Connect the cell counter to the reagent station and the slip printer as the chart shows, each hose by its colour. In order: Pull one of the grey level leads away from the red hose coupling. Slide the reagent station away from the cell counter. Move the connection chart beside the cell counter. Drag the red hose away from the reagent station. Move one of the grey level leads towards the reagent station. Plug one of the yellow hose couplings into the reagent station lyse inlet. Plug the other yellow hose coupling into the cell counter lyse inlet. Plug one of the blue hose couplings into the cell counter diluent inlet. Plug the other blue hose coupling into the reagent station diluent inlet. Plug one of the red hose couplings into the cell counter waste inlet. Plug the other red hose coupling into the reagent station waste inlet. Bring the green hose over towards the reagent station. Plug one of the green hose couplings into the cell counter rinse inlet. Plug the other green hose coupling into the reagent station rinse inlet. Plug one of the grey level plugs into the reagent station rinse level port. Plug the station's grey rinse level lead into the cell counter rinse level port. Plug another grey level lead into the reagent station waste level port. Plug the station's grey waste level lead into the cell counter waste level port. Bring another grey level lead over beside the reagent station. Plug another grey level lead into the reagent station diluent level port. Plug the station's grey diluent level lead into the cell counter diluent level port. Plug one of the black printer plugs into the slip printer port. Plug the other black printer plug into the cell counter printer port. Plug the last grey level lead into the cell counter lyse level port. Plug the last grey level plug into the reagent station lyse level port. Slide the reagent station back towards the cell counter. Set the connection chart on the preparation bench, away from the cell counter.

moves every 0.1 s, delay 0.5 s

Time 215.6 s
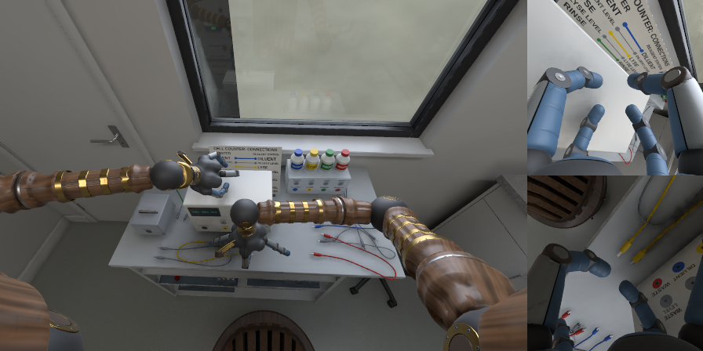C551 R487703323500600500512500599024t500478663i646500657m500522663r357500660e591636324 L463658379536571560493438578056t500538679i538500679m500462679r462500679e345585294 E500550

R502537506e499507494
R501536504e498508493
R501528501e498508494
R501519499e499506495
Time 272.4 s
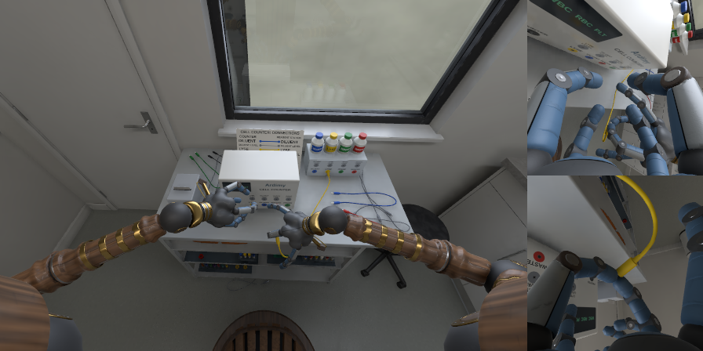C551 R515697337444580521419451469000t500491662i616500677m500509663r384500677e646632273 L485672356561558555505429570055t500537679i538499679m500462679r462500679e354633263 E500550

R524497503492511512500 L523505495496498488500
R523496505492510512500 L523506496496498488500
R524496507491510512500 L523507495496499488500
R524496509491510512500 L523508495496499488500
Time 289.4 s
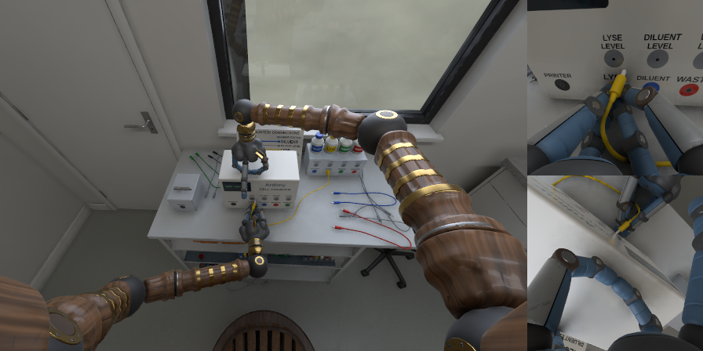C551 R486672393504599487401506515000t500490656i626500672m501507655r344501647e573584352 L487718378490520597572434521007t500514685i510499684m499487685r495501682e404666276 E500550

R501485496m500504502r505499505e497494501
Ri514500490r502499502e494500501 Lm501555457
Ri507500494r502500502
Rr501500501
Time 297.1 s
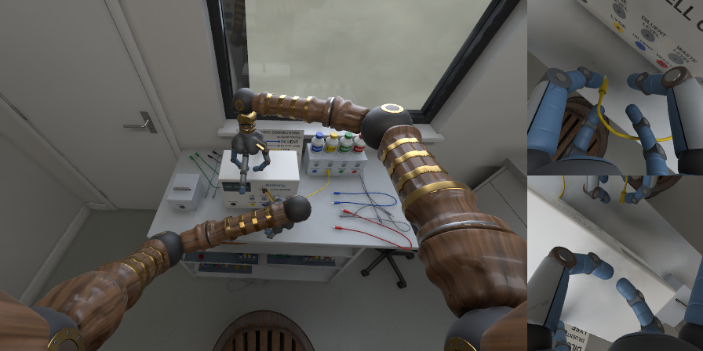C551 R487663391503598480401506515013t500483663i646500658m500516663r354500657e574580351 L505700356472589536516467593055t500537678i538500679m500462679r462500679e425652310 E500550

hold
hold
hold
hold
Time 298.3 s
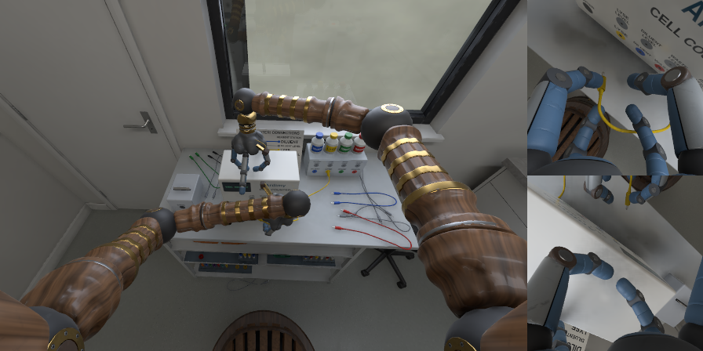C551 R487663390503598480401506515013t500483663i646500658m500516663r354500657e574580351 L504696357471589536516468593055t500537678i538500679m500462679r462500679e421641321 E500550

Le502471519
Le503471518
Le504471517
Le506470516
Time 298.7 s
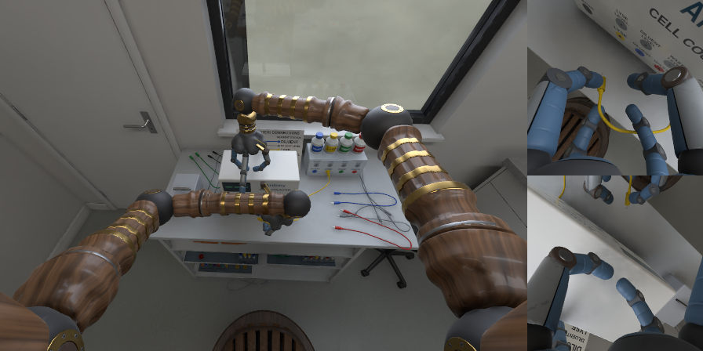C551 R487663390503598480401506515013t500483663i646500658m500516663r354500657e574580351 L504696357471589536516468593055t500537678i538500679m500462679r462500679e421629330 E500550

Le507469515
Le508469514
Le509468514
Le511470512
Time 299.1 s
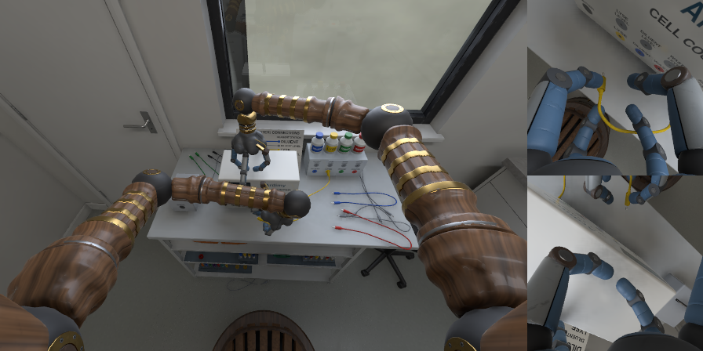C551 R487663390503598480401506515013t500483663i646500658m500516663r354500657e574580351 L504696357471589536516468593055t500537678i538500679m500462679r462500679e422617338 E500550

Le512469511
Le513468510
Le515468509
Le515470507
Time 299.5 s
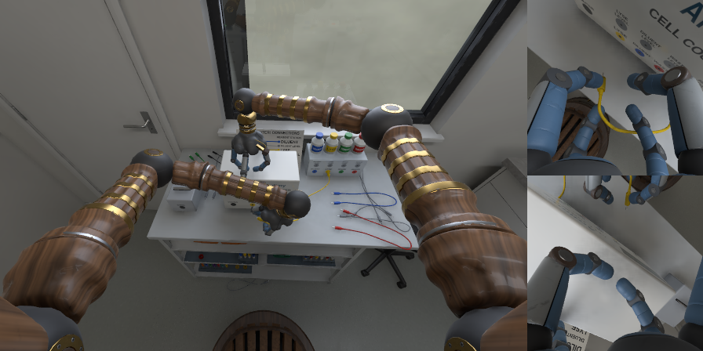C551 R487664390503598480401506515013t500483663i646500658m500516663r354500657e574580351 L504696356471589536516468593055t500537678i538500679m500462679r462500679e426603344 E500550

Le516470506
Le518469505
Le518469504
Le520472502
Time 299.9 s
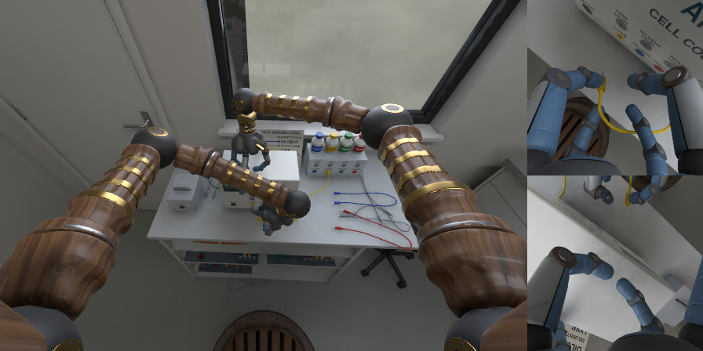C551 R487663390503598480401506515013t500483663i646500658m500516663r354500657e574580351 L504696356471589536516468593055t500537678i538500679m500462679r462500679e432589349 E500550

Le520472501
Le521473500
Le523474498
Le524473497
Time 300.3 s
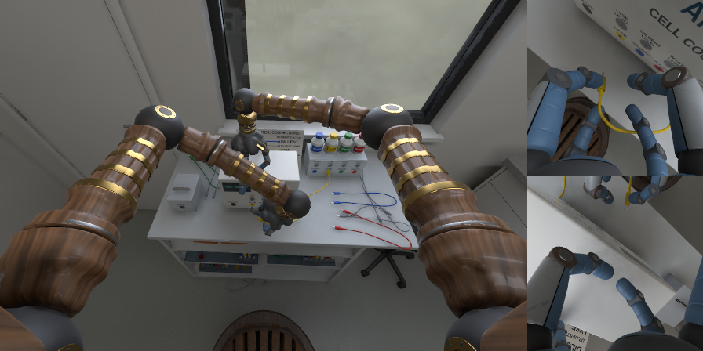C551 R487664390503598480401506515013t500483663i646500658m500516663r354500657e574580351 L504696356472589536516468593055t500537678i538500679m500462679r462500679e440576351 E500550

Le523476496
Le523477495
Le523480494
Le526479492
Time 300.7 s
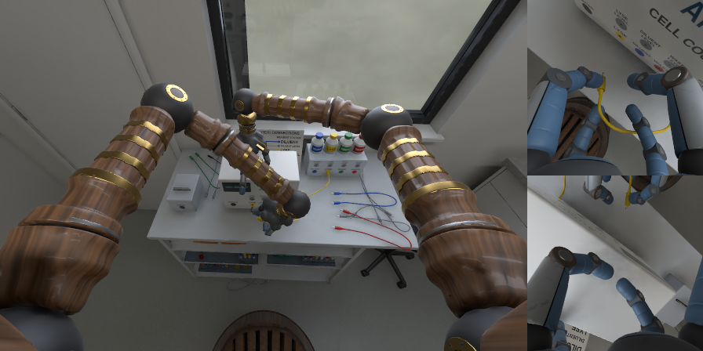C551 R487664390503598480401506515013t500483663i646500658m500516663r354500657e574580351 L504696356471589536516468593055t500537678i538500679m500462679r462500679e450563351 E500550

L499502499499500499500t500504500i504500500m500496500r497500499e518485494
L497512500494501496500t500509500i509500500m500491500r491500499e492504502
L495522501490502494500t500514500i514500500m500486500r486500500e469517509
L493527501488503492500e465522509
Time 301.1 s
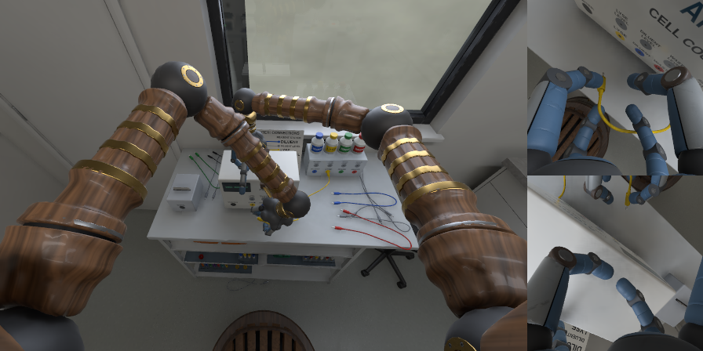C551 R487664390503598480401506515013t500483663i646500658m500516663r354500657e573580351 L504696356472589536516468593055t500537678i538500679m500462679r462500679e461552349 E500550

L494528501488503491500e467521507
L494527501488503491500e467522506
L495526501489503491500e469523504
L495527500489502490500e468527503
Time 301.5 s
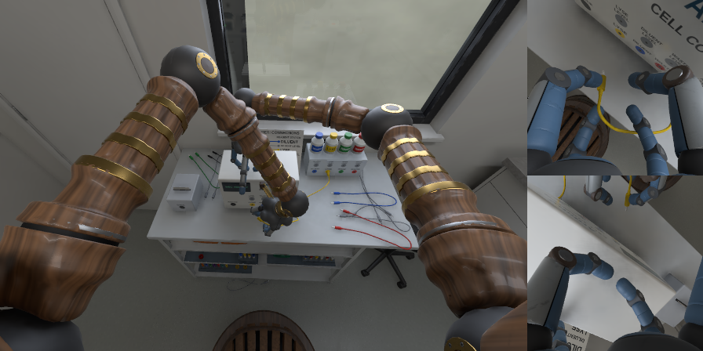C551 R487663390503598480401506515013t500483663i646500658m500516663r354500657e573580351 L503700357475592531516473595066t500543679i543500679m500457679r458500678e459552349 E500550

L494525500489503491500e471525502
L490512501494505494500e479512500
L491504497498504498500e487507500
L496498499e495501500
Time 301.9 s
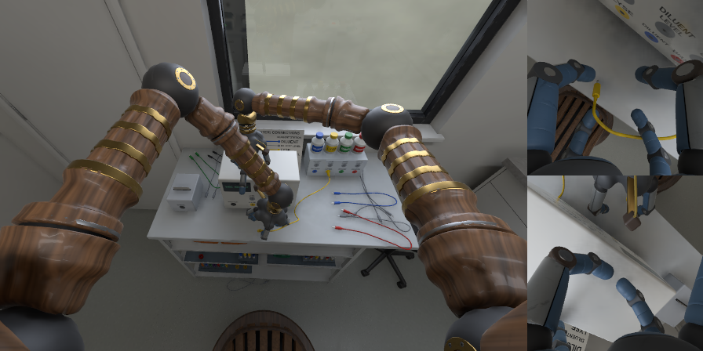C551 R487664390503598480401506515013t500483663i646500658m500516663r354500657e574581351 L502713357488598514518488598084t500552678i552500679m500448679r448500679e447561351 E500550

Le500504500
hold
hold
hold
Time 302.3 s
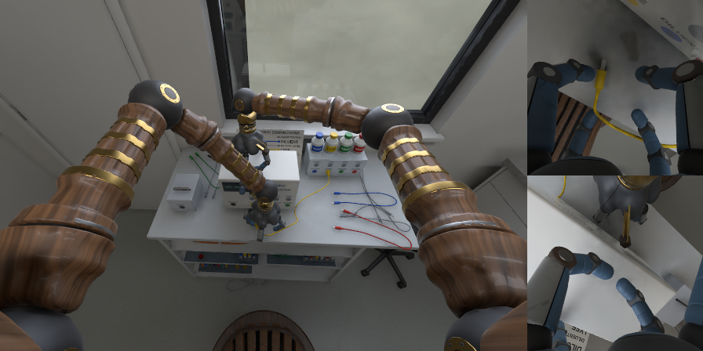C551 R487664390503598480401506515013t500483663i646500658m500516663r354500657e574580350 L499721356498600502523498597084t500552678i552500679m500448679r448500679e438566351 E500550

hold
hold
hold
hold
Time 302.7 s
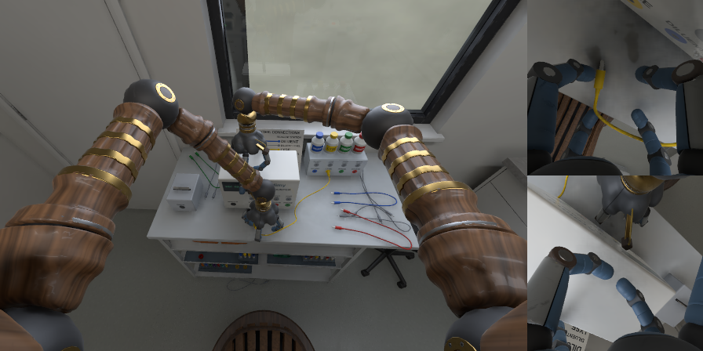C551 R487663390503598480401506515013t500483663i646500658m500516663r354500657e574580351 L499720357498600503524498597084t500552678i552500679m500448679r448500679e438566351 E500550

hold
hold
hold
hold
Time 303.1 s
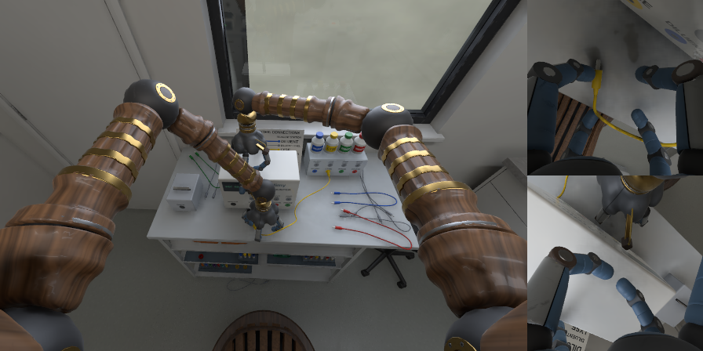C551 R487663390503598480401506515013t500483663i646500658m500516663r354500657e574580351 L499720357498600503523498597084t500552678i552500679m500448679r448500679e438566351 E500550

hold
hold
R500496509t500497500m500504500 Lt500504500i504500500m500497500r496500500
R499492522t500494500m500506500 L500499498500499500500t500509500i509500500m500491500r491500500
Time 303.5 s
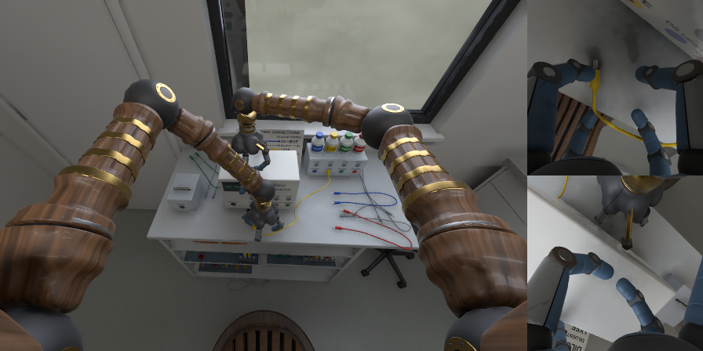C551 R487663390503598480401506515013t500483663i646500658m500516663r354500657e574580351 L499720357498600503523498597084t500552678i552500679m500448679r448500679e438566351 E500550

R499487535e472493503 L500499497499493499500t500514500i514500500m500486500r486500500e488510500
R499484543e464490503 L499499496499488499500t500512500i513500500m500487500r487500500e478518498
R505482544501498501500e467490502 L498499496500486499500e475521498
R511483539503495501500 L499499495500485499500e476522497
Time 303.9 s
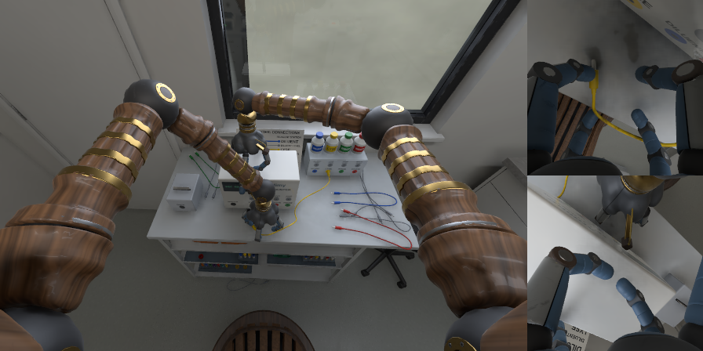C551 R487663391503598480401506515013t500483663i646500658m500516663r354500657e573580351 L499720357498600503523498597085t500552678i552500679m500448679r448500679e438566351 E500550

R520484529506490502500 L500499495499485499500e474526495
R525486518507486503500 L501498495499485500500e475526494
R529488510507485503500 L501498495500485500500e477526493
R528491504507484503500 L500497495500487499500e479523493
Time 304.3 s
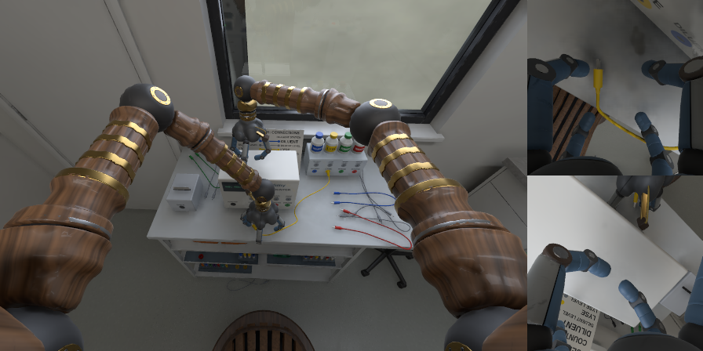C551 R487658407503598479401506514024t500478663i646500658m500522663r354500657e561576352 L499720356499600501511499599112t500566679i565500679m500435679r435500679e431571351 E500550

R529491503507484503500 L497486497500492499500e484505496
R528491502507485502500 L495474497
R526492502506487501500 L495468497
R522493501504491501500 L495467497
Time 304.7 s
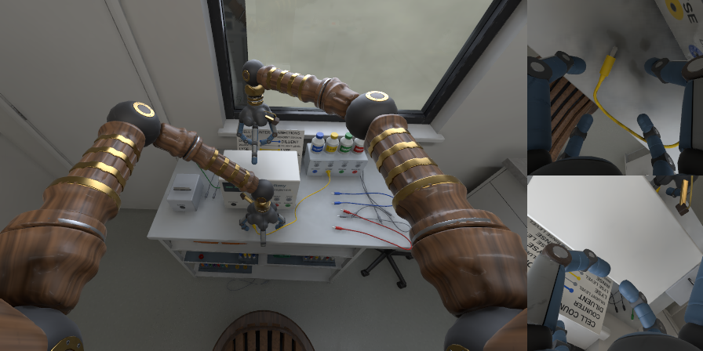C551 R496652419502599486400502498025t500478663i646500658m500522663r354500657e568572352 L499720354499600500488500599115t500568679i568500679m500433679r433500679e420582348 E500550

R513495500502495501500 L494468497
L494470498e492479499
R499499499 L496481499
hold
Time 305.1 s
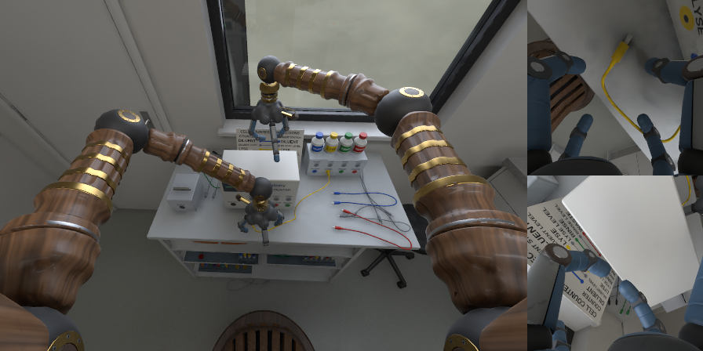C551 R508648422501600497403500475025t500478663i646500658m500522663r354500657e584569350 L497712353501600500478500598115t500568679i568500679m500432679r432500679e413578347 E500550

hold
L500500499
hold
hold
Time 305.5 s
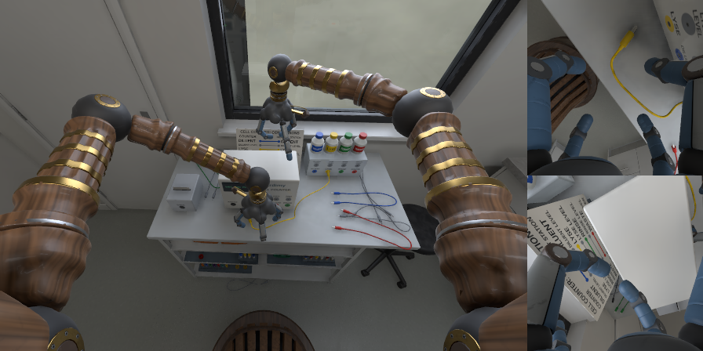C551 R512647423499600500405500468025t500478663i646500658m500522663r354500657e587569349 L495699353501600501478500598115t500568679i568500679m500432679r432500679e409569347 E500550

hold
hold
hold
hold
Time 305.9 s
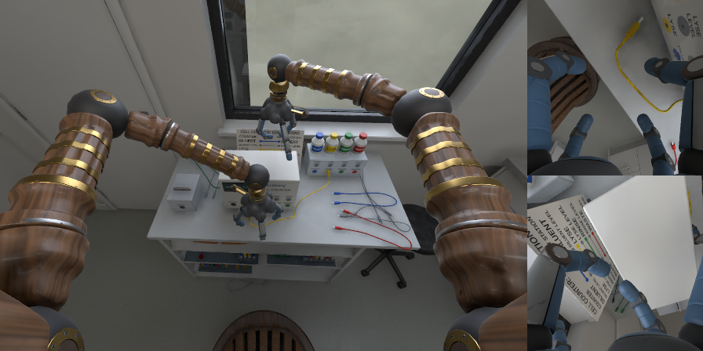C551 R512647423500600500405500468025t500478663i646500658m500522663r354500657e587569349 L495699352500600500478500598115t500568679i568500679m500432679r432500679e409569346 E500550

Rt500499500m500501500 L498487499t500499500i499500500m500501500r501500500
L496473500t500493500i493500500m500507500r507500500
L493459500t500488500i488500500m500512500r512500500e489471496
L492450500t500488500i488500500m500512500r512500500e487464494
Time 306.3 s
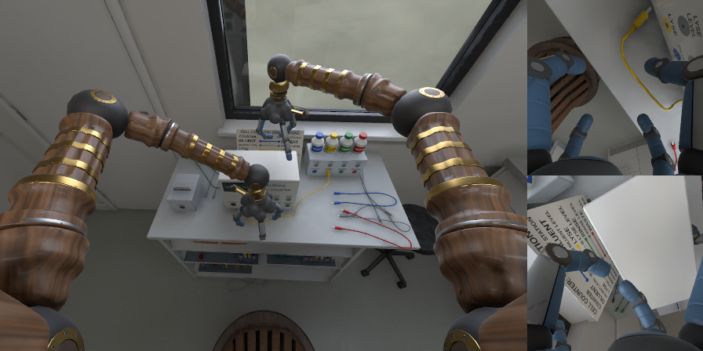C551 R512647423500600500405500468025t500478663i646500658m500522663r354500657e587569349 L495699352500600500478500598115t500568679i568500679m500432679r432500679e409570347 E500550

L491446500t500488500i487500500m500512500r513500500e487463492
R500500496 L491447500t500488500i487500500m500512500r513500500e486466490
R499502487500496500500 L491447500t500489500i487500500m500512500r513500500e485466488
R499505475500492500500 L490446501t500489500i487500499m500512500r513500499e484467486
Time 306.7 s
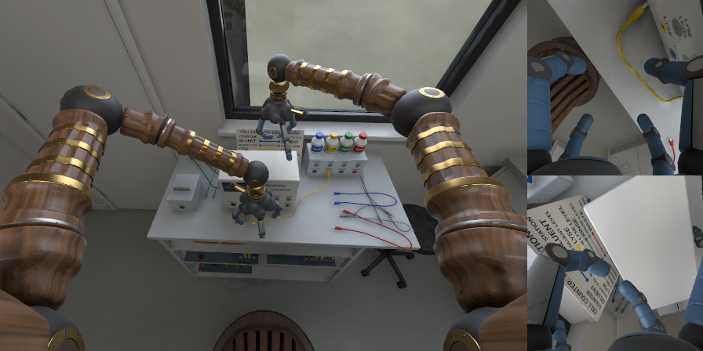C551 R512647423500600500405500468026t500477663i646500658m500523663r354500657e587569349 L494691353500600500478500598109t500564679i565500679m500435679r435500679e405562345 E500550

R499507465500487500500 L486447502t500497499i494500498m500505498r505500498e481467483
R498509458500483500500 L482449501t500488496i482500493m500518494r518500493e477473481
R497510458500482500500 L476453502502506500500t500497500i497500500m500504500r503500500e466490479
R497511462499482500500 L470458503504512500500t500493498i491500497m500510497r509500497e461497476
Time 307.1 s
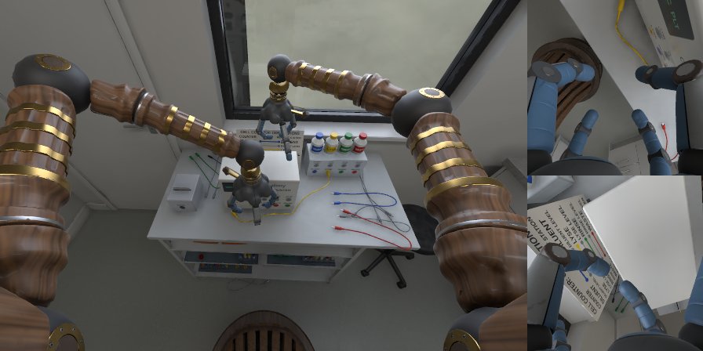C551 R512647422500600500405500468027t500477663i646500658m500523663r354500657e589569349 L490668353501600501478499598078t500548679i549500679m500450679r451500679e398544341 E500550

R496512465499482500500 L465468504506515500500t500486494i480500491m500520491r520500491e456507474
R495513467499482500500 L463476505507517500500t500501501i502500501m500499501r498500501e457509472
R496514468499482499500 L462484505507517500500t500494498i491500497m500509497r509500497
R496515468499482500500e504506498 L464490504508517501500t500510505i515500507m500485507r485500507
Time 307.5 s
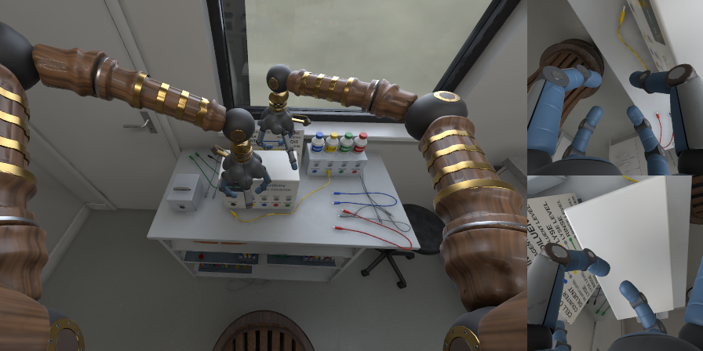C551 R511651407500600501414500448027t500477663i646500658m500523663r354500657e598571346 L483645354501600501480499598054t500537677i535500676m500464676r465500676e387532331 E500550

R496517467500482500500 L465495504508516502500t500506503
R497519467500482500500 L466498504508516502500e472501470
R496521465499482500500 L467501504508517502500e474502470
R494524463499482500500 L467503504508516503500r498500501e475504470
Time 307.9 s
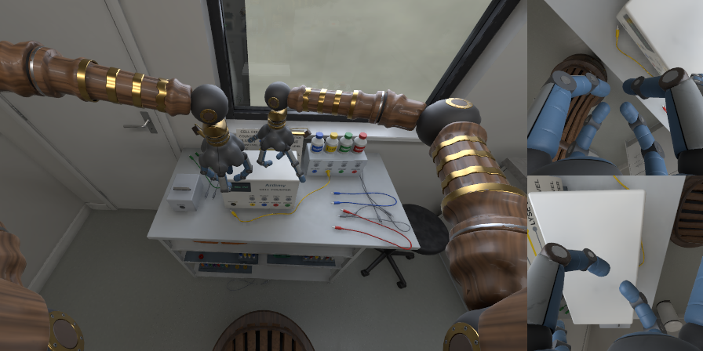C551 R510656392500600500432500427027t500477663i646500658m500523663r354500657e603574344 L468632357503599511503489599037t500531675i525500673m500474674r474500673e369533318 E500550

R493527460500486500500 L468506503508516503500e477506470
R493530458500491500500 L468508503509516503500e479506469
R492532458 L469511503509516504500e479509470
R492533459499499500500 L470515503509515505500e482513474
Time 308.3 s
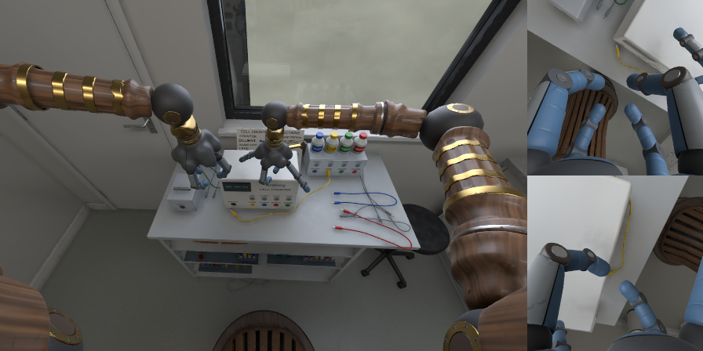C551 R508665378500600501455501411027t500477663i646500658m500523663r354500657e605577343 L452630360505598522528478593055t500537679i536500678m500463678r464500678e356532304 E500550

R492537463 L473522503509515505500e484515477
R491540472 L476528503509515505500e488512482
R492540495 L480535502509515506500e489517488
R494537517 L483538501508514506500e490527492
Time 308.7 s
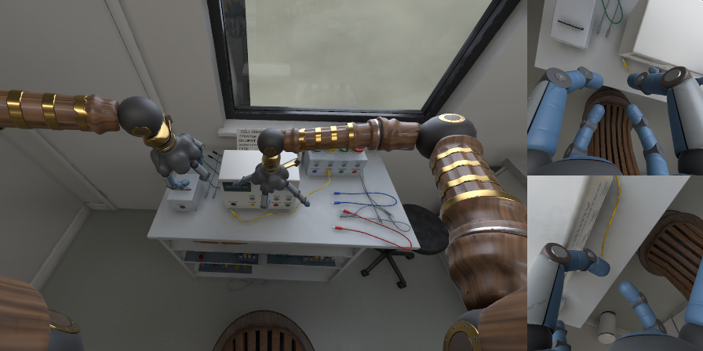C551 R505677361501600501472501404027t500477663i646500658m500523663r354500657e605584343 L438634362507594533552469580056t500538679i537500678m500462679r462500679e346535289 E500550

R497532517 L487534500507511505500
R499524507 L490525500505507503500
R501513500501500501500 L496512498
L500502497501501501500
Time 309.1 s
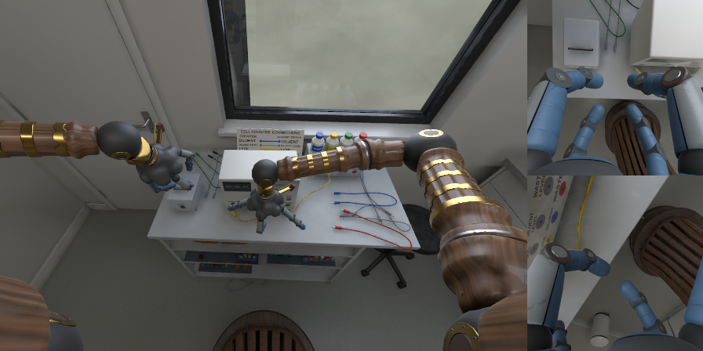C551 R501694348501600500473500404027t500477663i646500658m500523663r354500657e600595343 L426644364509590543571464561056t500538679i537500678m500462679r462500679e340541281 E500550

L502498498
hold
hold
hold
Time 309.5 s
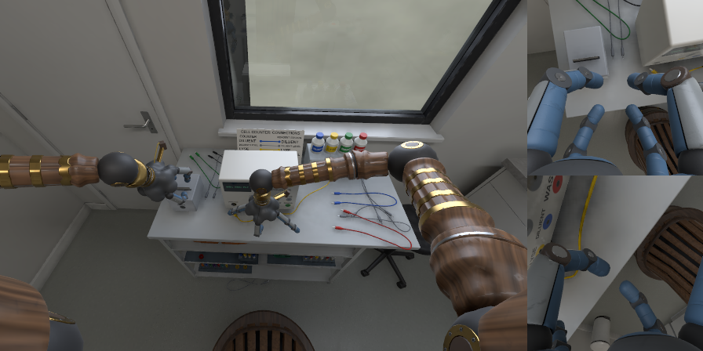C551 R500707353501600499473499404027t500477663i646500658m500523663r354500657e597602341 L421658365510587549581464546056t500538679i537500678m500462679r462500679e337551276 E500550

R500499500
hold
hold
hold
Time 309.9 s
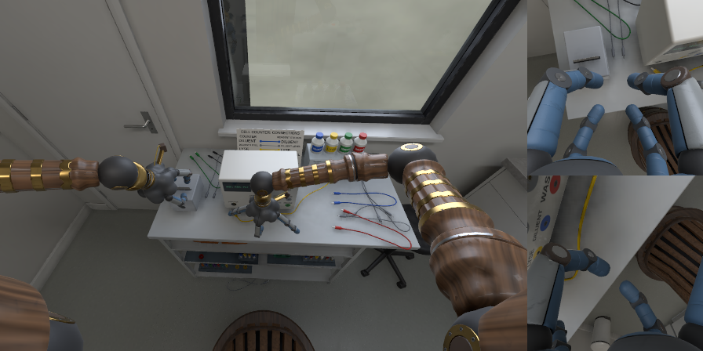C551 R500708353500600500473500404027t500477663i646500658m500523663r354500657e597602342 L421658365510586549582464546056t500538679i537500678m500462679r462500679e337551277 E500550

R489503503500504500500t500502499m500497499
R477506507500507500500t500507495i495500504m500489493r505500504
R472508508501509500500t500503498i499500500m500496498r501500501
R473507509501509500500t500507496i495500504m500489493r505500504
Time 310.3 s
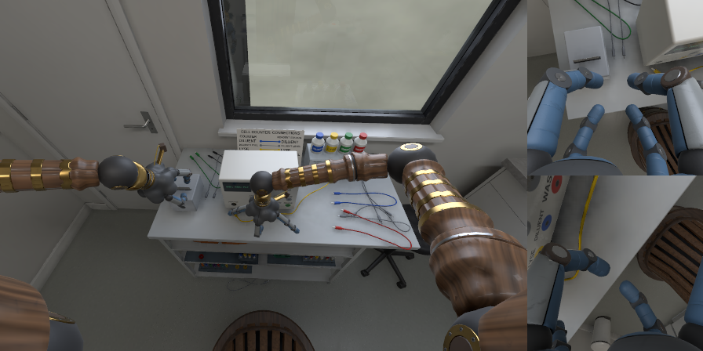C551 R499708353500600500473500404027t500477663i646500658m500523663r354500657e597602341 L421658365510586549582464546056t500538679i537500678m500462679r462500679e337551277 E500550

R474507508501509500500t500497503i503500497m500505504r497500498
R474506509501509501500t500497503i503500498e471508503
R473507508501509501500e470506503
R475506507501508501500
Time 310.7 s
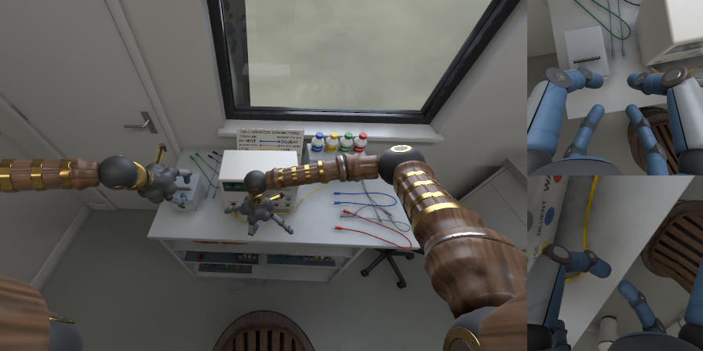C551 R491710356500600500464500407015t500481660i643500660m500516659r357500660e588605343 L420658365510586549582465546056t500538679i537500678m500462679r462500679e337551277 E500550

R485503504
hold
hold
R502499499500500500500
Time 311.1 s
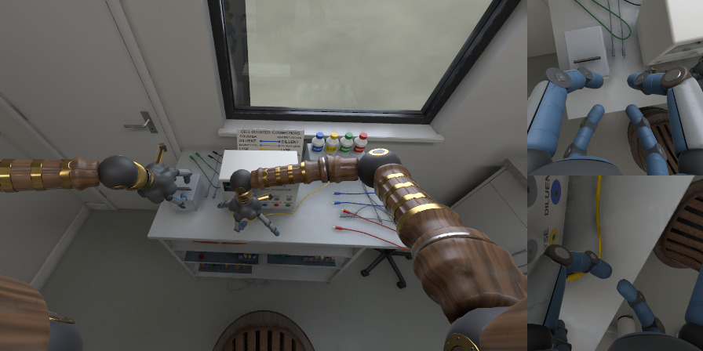C551 R479713360501600500451500413021t500479662i646500657m500520662r354500657e576609344 L421658365510586549582464546056t500538679i537500678m500462679r462500679e337550277 E500550

hold
hold
R499512502500501501500
R498523505
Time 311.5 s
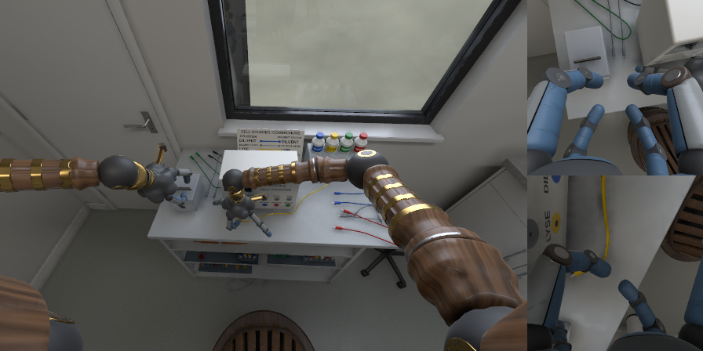C551 R475714361500600500448500414022t500479663i646500658m500521663r354500657e573610344 L421658365510586549582464546056t500538679i537500678m500462679r462500679e337550277 E500550

R499525506
R499521506
R500517502
R501513500
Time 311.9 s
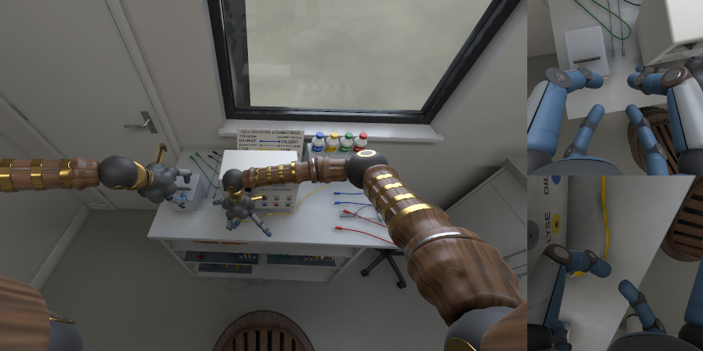C551 R475716362500600500448500415022t500479663i646500658m500521663r354500657e572611343 L421658365510586549582464546056t500538679i537500678m500462679r462500679e337550277 E500550

R501509499
R501506499
R501503499
hold
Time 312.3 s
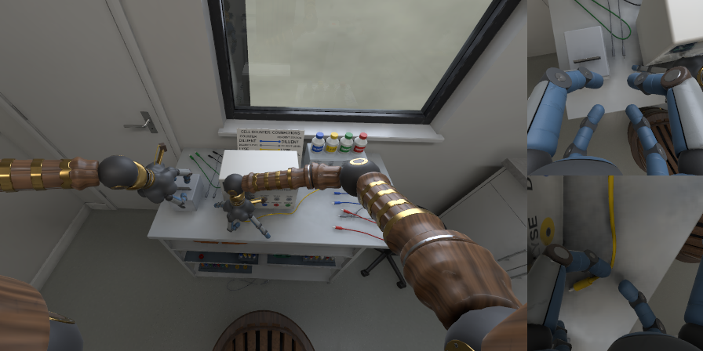C551 R474726364500600499447500415022t500479663i646500658m500521663r354500657e568616341 L421658365510586549582464546056t500538679i537500678m500462679r462500679e337550277 E500550

hold
R501504499t500504501m500496501e496499501
hold
R501502498
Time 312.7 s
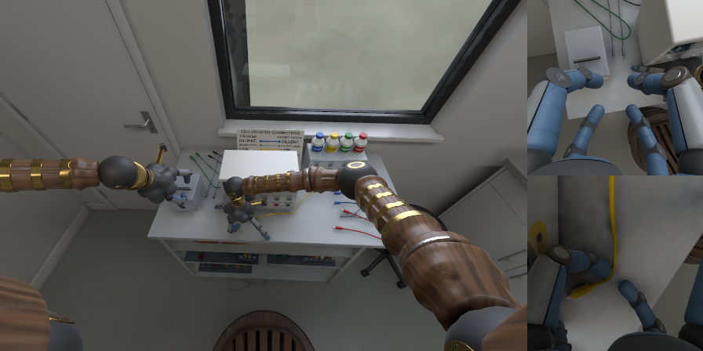C551 R474729365500600500447500415022t500479662i646500658m500521662r354500657e568618340 L421658365510586549582464546056t500538679i537500678m500462679r462500679e337550277 E500550

R501499498t500503502m500497502
R501496498t500503501m500497501
R501493498500499500500t500504501m500496501
R502490494500493500500t500505500m500495500
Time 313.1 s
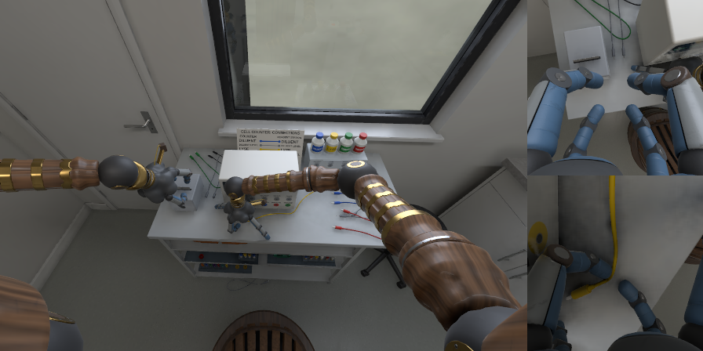C551 R474729365500600500447500415015t500483661i646500658m500518661r354500657e567617341 L421658365510586549582464546056t500538679i537500678m500462679r462500679e337550277 E500550

R503488490500487500500t500505500m500495500
R504492487500484500500t500505500m500495500
R506497487500483500500t500505500m500495500
R506500488500483500500t500505500m500494501
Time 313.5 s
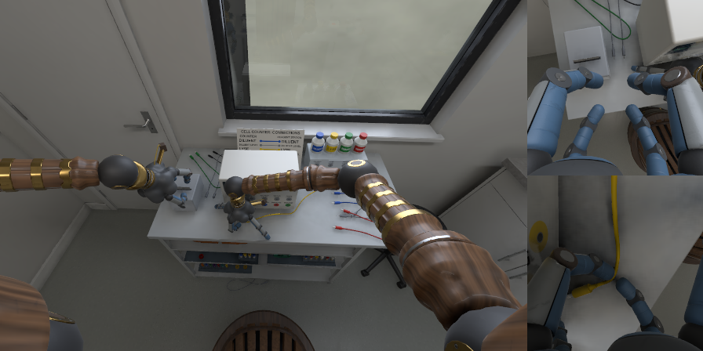C551 R474728364500600500448500415010t500486663i646500658m500515663r354500657e568617341 L421658365510586549582464546056t500538679i537500678m500462679r462500679e337550277 E500550

R505500490500483500500t500505500m500493501e501493503
R506501491500483500500t500505499m500495499
R506501492500483500500t500506495i498500502m500492494r502500501
R507502492500484500500t500509492i493500506m500487490r506500505
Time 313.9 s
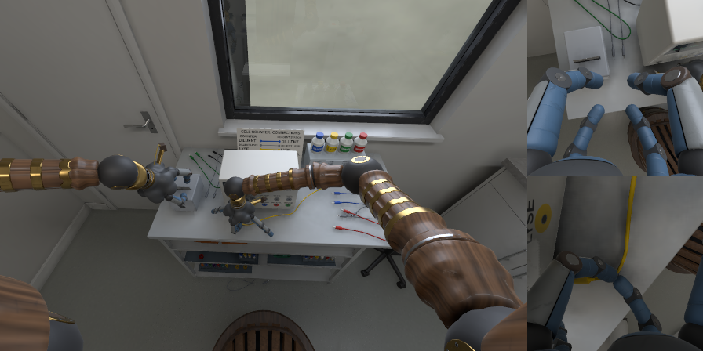C551 R476725360500600500468500405000t500492663i646500658m500509664r354500657e571614342 L421658365510586549582464546056t500538679i537500678m500462679r462500679e337550277 E500550

R507504491500484500500t500511490m500483487r507500506
R509507492500484500500i492500506r508500506
R510510494500486500500i492500506r508500506
R508508497500492500500i492500506r508500506
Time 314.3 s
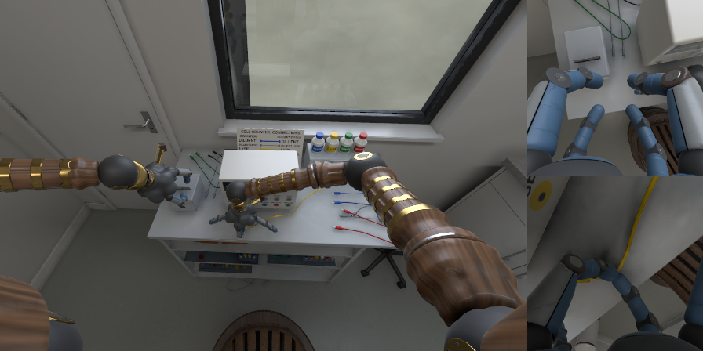C551 R478725356500600500494500400000t500493666i646500658m500508667r354500658e572611343 L421658365510586549582464546056t500538679i537500678m500462679r462500679e337550277 E500550

Ri492500505r508500505
Ri492500505r508500505
R506507498499501499500i492500505r508500505
Ri492500505r508500505
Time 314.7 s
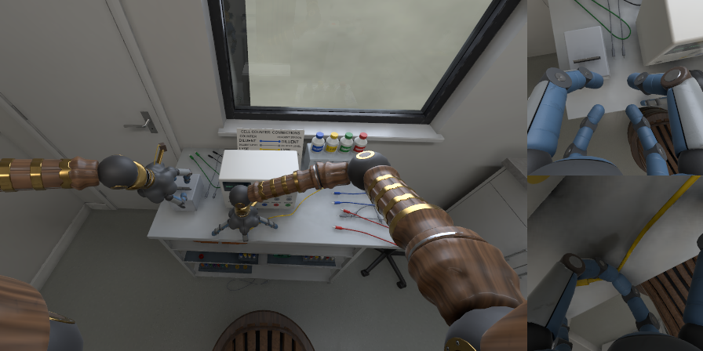C551 R480727354499600501518501402000t500492666i637500665m500507666r364500665e574610344 L421658365510586549582464546056t500538679i537500678m500462679r462500679e337550277 E500550

Ri492500505
Ri494500504m500484488r506500503 L501498499
Rt500506493i498500501m500491491r502500501 L502491500
Rt500495496i506500496m500504495r494500496 L503481500
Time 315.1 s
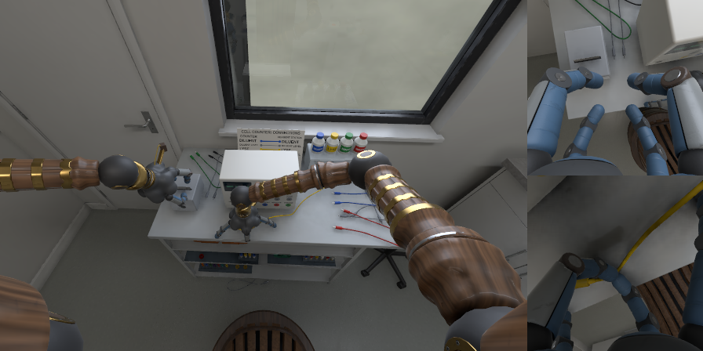C551 R481727354500600501521501402000t500492665i632500669m500507666r370500669e574610344 L421658365510586549582464546056t500538679i537500678m500462679r462500679e337550278 E500550

Rt500487497i511500492m500514497r490500493 L505471499
R504504498t500486499i512501491m500515499r489500492 L506463499500500499500
R502493498t500490501i512501490 L506464500500498496500e503473490
R500480498500501500500i506501494r491501493 L505470499499497492500e499484485
